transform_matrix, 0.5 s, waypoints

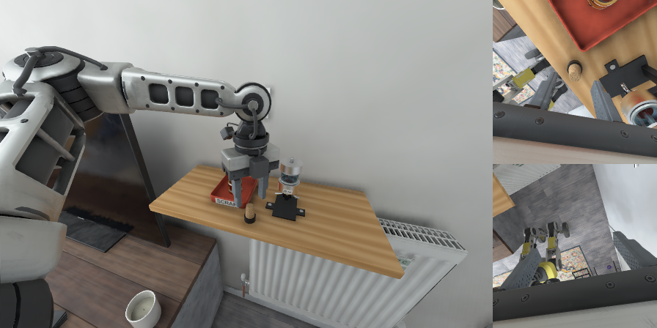R 341 -390 1299, 0 0 -100, 0 -100 0, 110. L 391 178 1024, 0 0 -100, 80 -59 0, 52. Base. Head 28 28. Camera 121 43 1270, 78 42 -47, 47 -88 0
right matrix: 1.000 -0.001 0.000 0.341 -0.001 -1.000 0.000 -0.390 0.000 0.000 -1.000 1.299; gripper: 0.110
left matrix: 0.594 0.805 0.003 0.391 0.805 -0.594 -0.001 0.178 0.001 0.003 -1.000 1.024; gripper: 0.052
base: 0.000 0.000 0.000
head: 0.492 0.488

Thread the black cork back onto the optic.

right matrix: 1.000 0.000 0.000 0.341 0.000 -1.000 0.000 -0.390 0.000 0.000 -1.000 1.299
left matrix: 0.593 0.805 0.003 0.391 0.805 -0.593 -0.001 0.178 0.001 0.003 -1.000 0.966
head: 0.489 0.488
